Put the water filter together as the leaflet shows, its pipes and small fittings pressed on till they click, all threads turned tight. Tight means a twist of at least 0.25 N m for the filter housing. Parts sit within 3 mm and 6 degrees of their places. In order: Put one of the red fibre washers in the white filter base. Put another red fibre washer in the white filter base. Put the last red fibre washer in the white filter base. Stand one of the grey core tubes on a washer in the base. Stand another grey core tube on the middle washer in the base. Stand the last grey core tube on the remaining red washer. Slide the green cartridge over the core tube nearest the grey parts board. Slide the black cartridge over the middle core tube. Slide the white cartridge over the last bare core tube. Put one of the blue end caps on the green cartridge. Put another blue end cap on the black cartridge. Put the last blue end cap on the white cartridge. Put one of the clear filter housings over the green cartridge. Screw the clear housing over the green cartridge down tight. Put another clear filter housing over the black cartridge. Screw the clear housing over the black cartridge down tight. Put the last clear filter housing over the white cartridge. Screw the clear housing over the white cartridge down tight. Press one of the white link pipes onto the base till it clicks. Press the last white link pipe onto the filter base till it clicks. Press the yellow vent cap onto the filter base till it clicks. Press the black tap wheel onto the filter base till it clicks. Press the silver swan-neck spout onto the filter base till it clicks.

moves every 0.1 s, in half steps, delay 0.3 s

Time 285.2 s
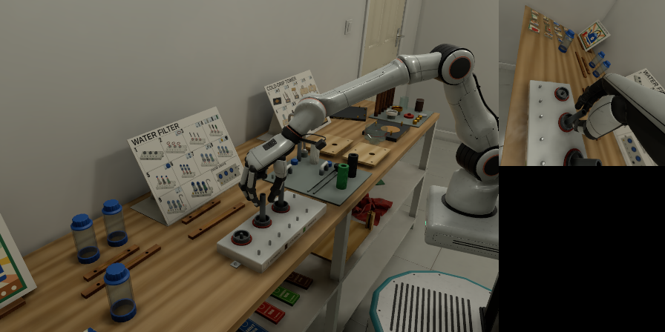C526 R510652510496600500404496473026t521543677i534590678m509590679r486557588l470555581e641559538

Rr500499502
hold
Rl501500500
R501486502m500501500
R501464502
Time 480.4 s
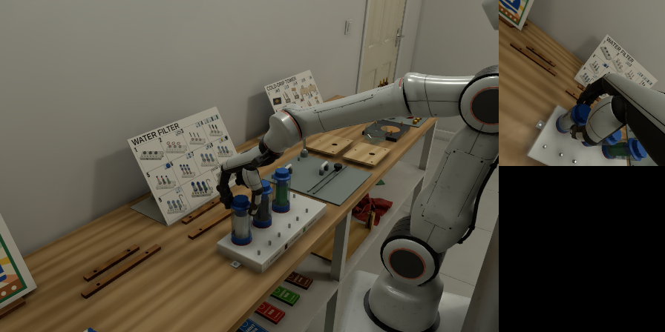C526 R493645489500600500420500560054t521529676i534604678m509605678r486557594l469555584e603548418

R503500500500506500500t503527494i498485497m500486496r500500496l501501497
R502500499500518500500r500500496l501501497
R502500499500526500500r500501496l500501497
R502500499500532500500r500501496l500501497
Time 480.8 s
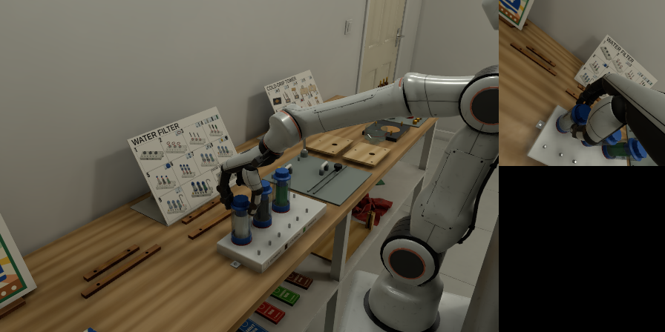C526 R493645489500600500420500560048t521532676i534601678m509602677r486557589l470557580e603548418

R502500499499536498500
R503500500500538497500t506526494r499501496l500501497
R503500500502538499500
R503500500502540499500t510526494r499501497l500501497
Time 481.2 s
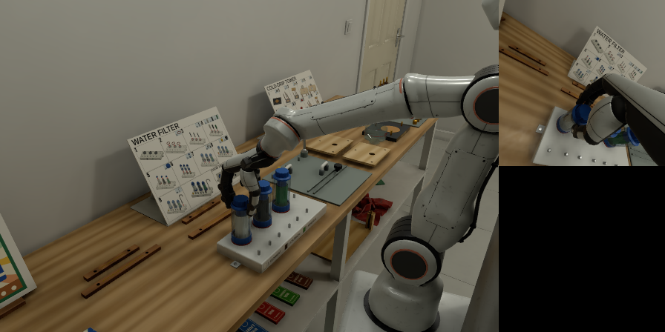C526 R493645489499600500434500575048t518532676i534601678m509603678r486558584l470558576e604549419

R504500502499538498500
R503498500500492500500t514526494m498483495r500502498
Rt516526494
hold
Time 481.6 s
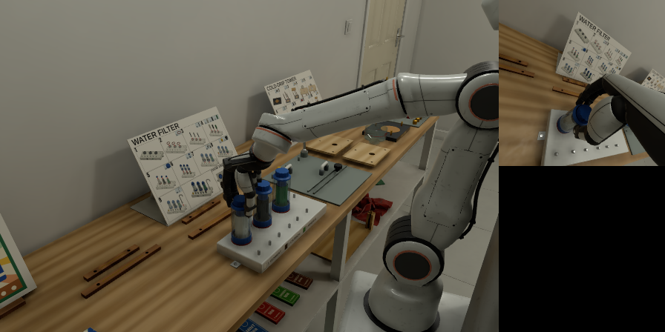C526 R492645489499600500456499590048t514533676i535599678m510604678r486559581l469559573e602548422

hold
hold
Rt509519496i498490498m499489497
Rt503505499i499497499m500497499
Rt500499500i500501500m500501500
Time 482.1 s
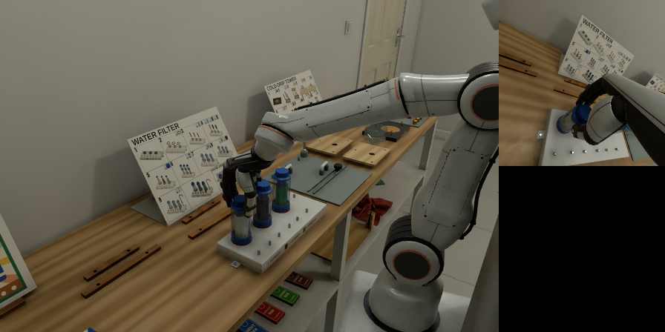C526 R492645489499600500449499586048t518532676i535600678m509603678r486560579l469559572e602548421

Rt500499500i500501500m500501500
Rt500498500i500502500m500501500
Rt500498500i500502500m500502500
Rt501493500i499507500m500506500r500499502l500499502
Rt502494501i499507500m499506500r500499505l500498505
R500500500t503496501i499505500m499503500r500498505
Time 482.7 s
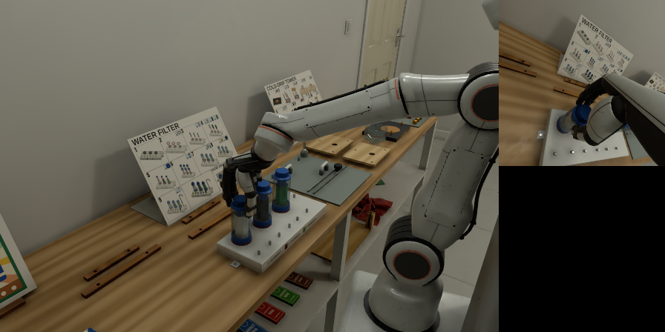C526 R493645489499600500450499586053t517530676i535603678m510606678r486560579l469559572e602548421

Rt502499500m500499500r500498509l501498507
Rt502500500l501500505
Ri500499500r500499506l500501504
Rr500500503l500500502
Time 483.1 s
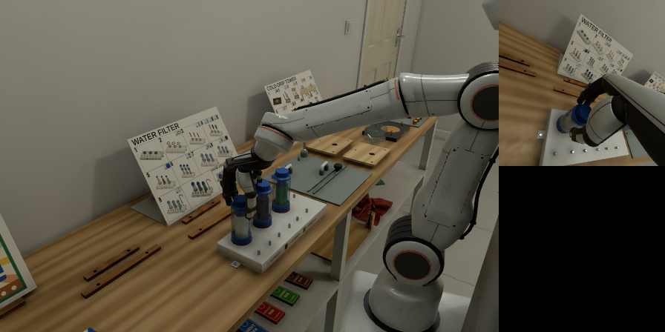C526 R493645489499600500450499587066t520524677i534610678m509611678r486558585l469557577e602548421

Rr500500503l500500502
hold
R500494500l501499501
R500476500l501499501
R501456502
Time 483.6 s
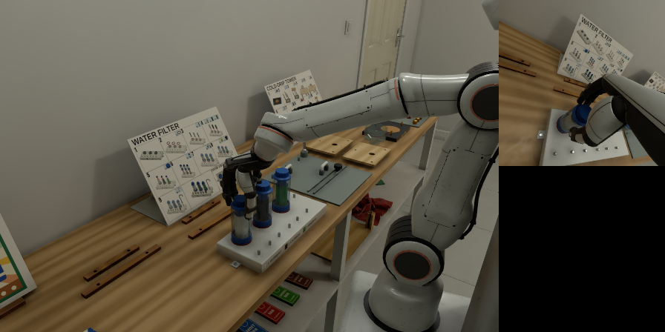C526 R493645489499600500450499587064t521524677i534609678m509610678r486557593l469557583e602548421

R501446502l500499501
R503450500
R500468500
R500490500
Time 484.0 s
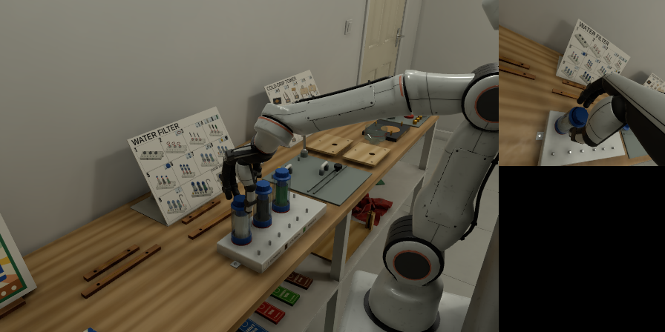C526 R493639489499600500450499587064t521524677i534609678m509610678r486557594l470556584e604548421

hold
hold
hold
R501496502t500501500i500498500m500499500
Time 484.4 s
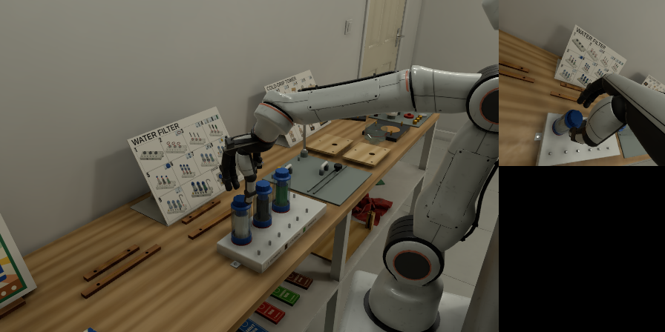C526 R493633489499600500450499587064t521524677i534609678m509610678r486557594l469555584e606549420

R502476503t500507500i500493500m500493500
R507452509t500512500i500488500m500488500
R519436528t500512500i500487500m500487500
R535436551500498500500t500511500i500487500m500487500
R554458577500494500500t500510500i500493500m500494500
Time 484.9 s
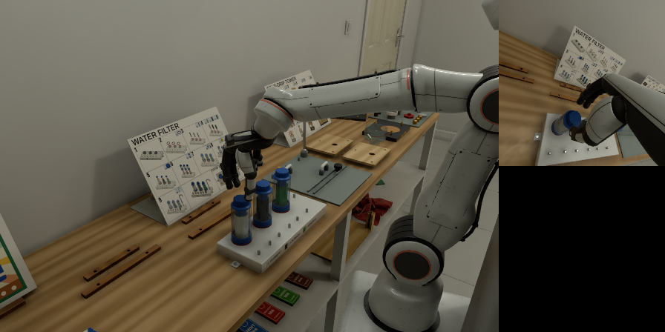C526 R493630489499600500450499587056t521527677i534604678m509606678r486557594l469555584e606549420

R570484597501492502500t500504500i500496500m500494500
R574508605503490500500t500500499i500498499m500498499l501500500
R575522606503490500500t500505499i499496499m499495499r500500499l501500499
R578534607503490500500t500502500i500499500m500499500r500500501l501500500
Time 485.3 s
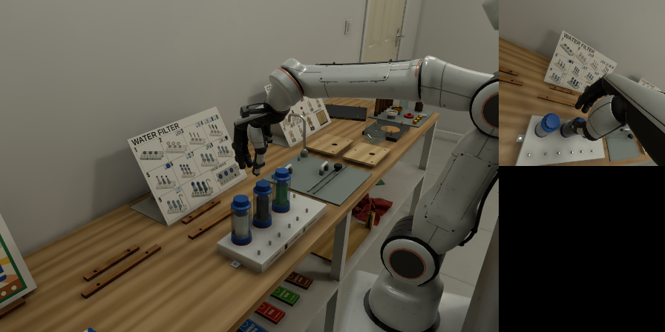C526 R502619502499600500447500585028t521542677i534590679m509592678r486557594l469555584e606550415

R578536607504490502500i500501500r500500501
R575536604506488501500r500500501l500500501
R578536604504488499500m500501500
R577536602504488499500
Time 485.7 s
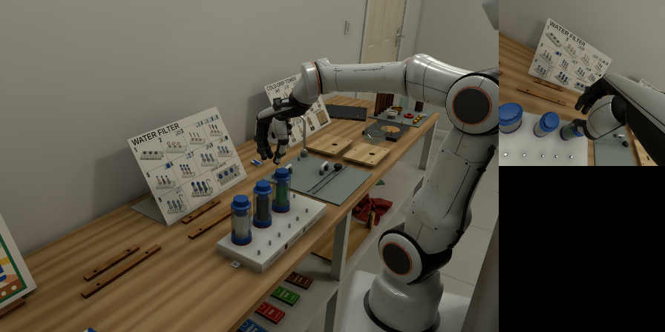C526 R519625528497600500439498579023t521544677i534588678m509588678r486557594l470555584e594548416

R574538602504488499500
R574538602503488500500
R575536604503488500500
R575536604504486502500
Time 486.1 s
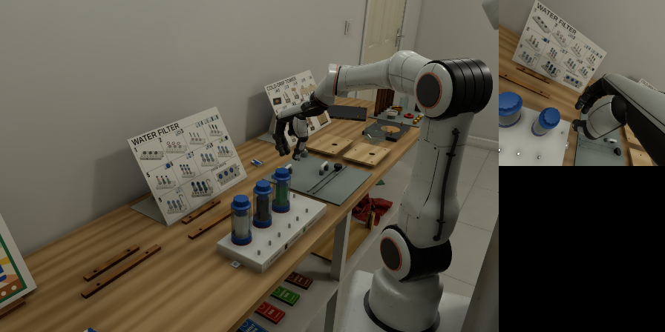C526 R533631548497600501432497573025t521543677i534589678m509589678r486557594l470555585e588547427

R574536602504486502500
R576536601503488500500
R571534599503490500500
R571534599504490499500
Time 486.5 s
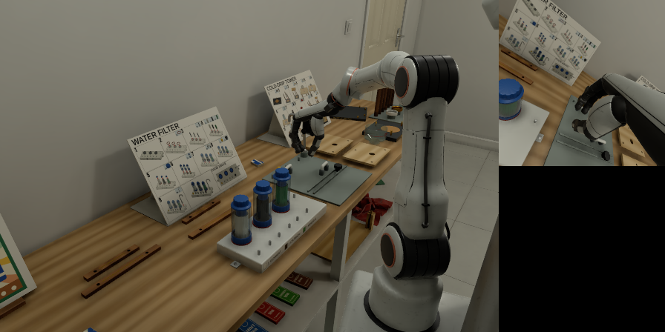C526 R549639571495600502424495565025t521543677i534589678m509589678r486557594l470555585e586549450

R568536594504492499500
R560538580503494500500
R550544568503494500500
R534550547
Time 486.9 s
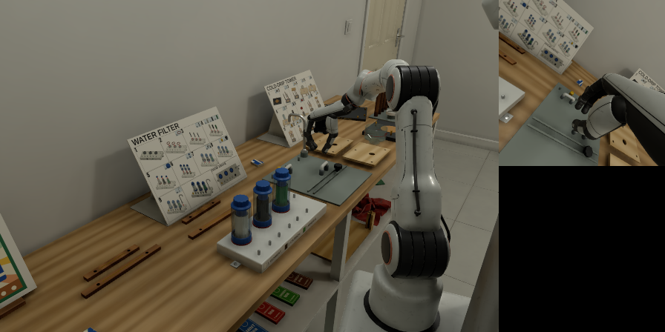C526 R564647594495600502419495558025t521543677i534589678m509589678r486557594l470555585e591560475

R519554528503498500500
R507544512
R502534503
R500518497
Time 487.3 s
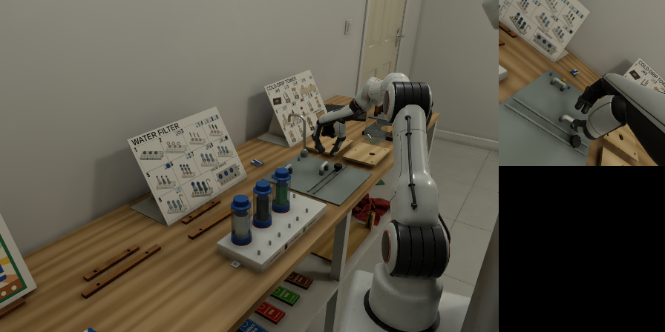C526 R574657608494600502417494555025t521543677i534589678m509589678r486557594l470555585e596573491

hold
hold
hold
hold
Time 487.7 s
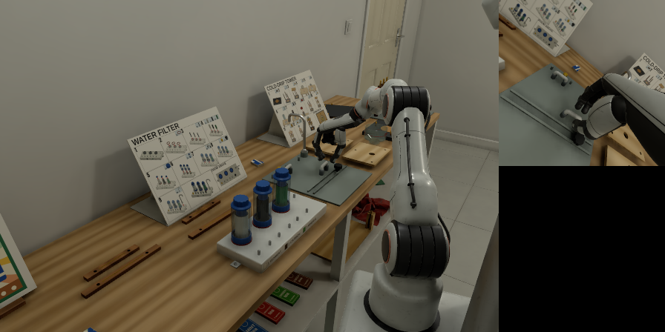C526 R575663609494600503416493554025t521543677i534589678m509589678r486557594l470555585e597576494

hold
hold
R498496497
R495496496
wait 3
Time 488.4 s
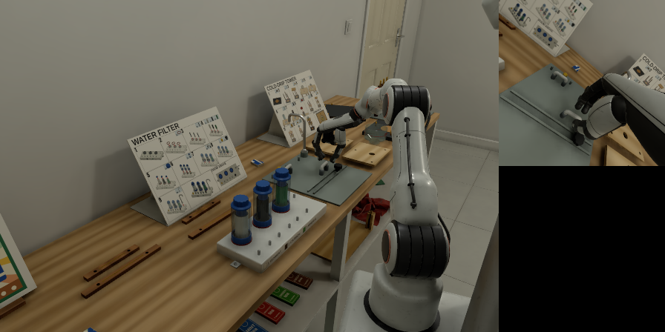C526 R574663609494600503416493554025t521543677i534589678m509589678r486557594l470555585e597576494

R493490501500502500500
R486484501
R488494501
R494508499
R499510498
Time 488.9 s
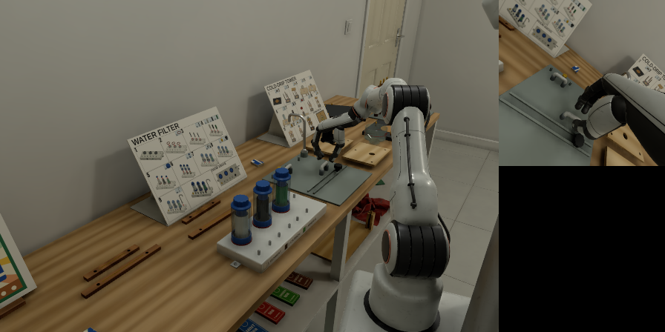C526 R573662609494600503417493555025t521543677i534589678m509589678r486557594l470555585e596576494

hold
hold
hold
hold
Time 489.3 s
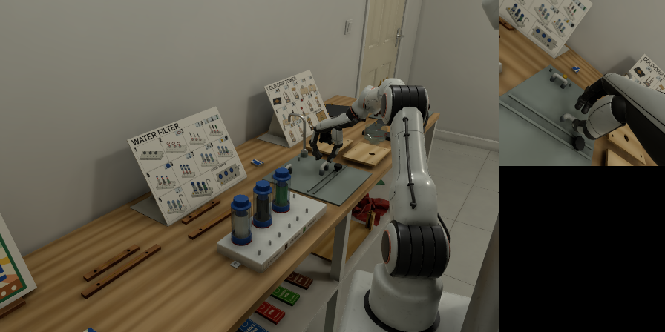C526 R572663609494600503417493555025t521543677i534589678m509589678r486557594l470555585e596576494

R503514498
R504528499
R503532498
R500524497
R499512498
hold
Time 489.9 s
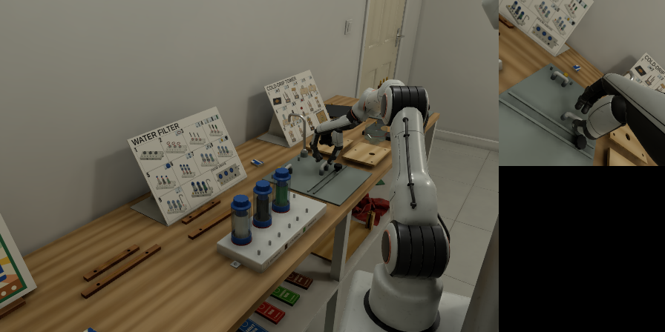C526 R572666609494600503417493555025t521543677i534589678m509589678r486557594l470555585e596577495

hold
hold
Rt500504500i500498500m500497500
Rt500506500i500496500m500495500
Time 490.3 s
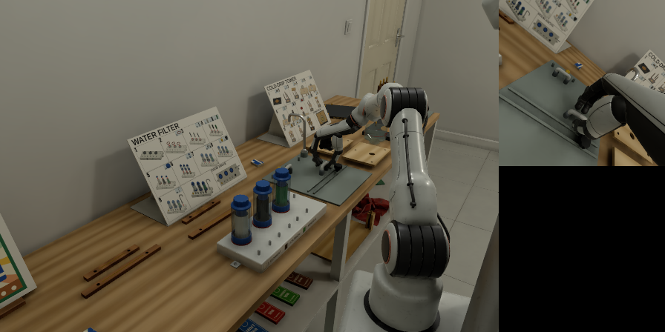C526 R572670609494600503417493555025t521543677i534589678m509589678r486557594l470555585e596578495

Ri500496500m500495500
Rt500505500i500496500m500495500
Rt500505500i500496500m500495500
Rt500505500i500496500m500495500
Rt500500499i500495500m500499500
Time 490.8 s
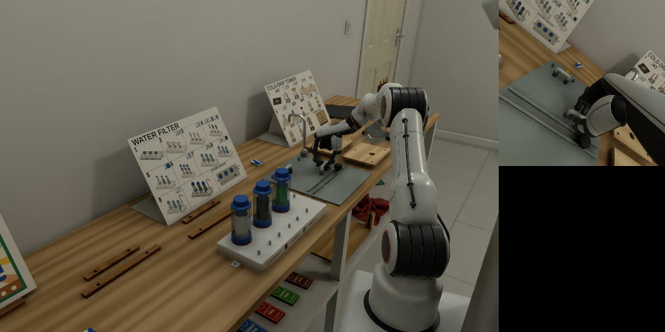C526 R572670609494600503417493555016t521549677i534586678m509585678r486557594l470555585e596578495

Rt500508497i499497499m499496498r500500499
Rt502522492i498492497m499490495r500500496l500501497
Rt504535486i497487494m499484492l501501496
Rt504537484i497484493m499483491r500500496
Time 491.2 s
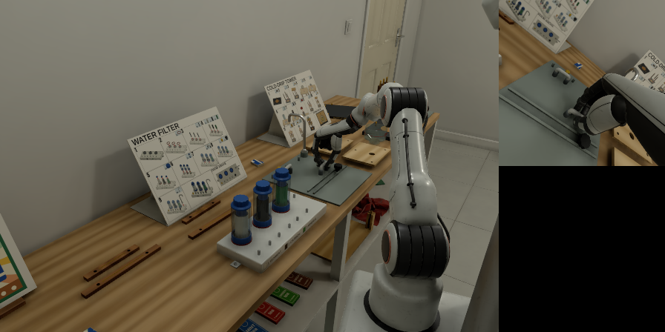C526 R572670609494600503417493555010t522551677i534582678m509581679r486557594l470555585e596577495

Rt504535485i497483493r500500496l501501496
Rm498482491r500500496
Rr500500496l501501497
Rr500501496l500501497
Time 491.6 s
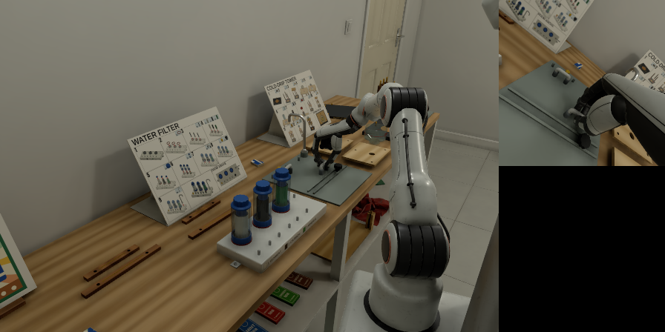C526 R572670609494600503417493555006t522554676i533582677m509581678r486557590l470556581e596578495

R500494497
R500480497r499501496l500501497
R502460499
R500438500r499501497l500501497
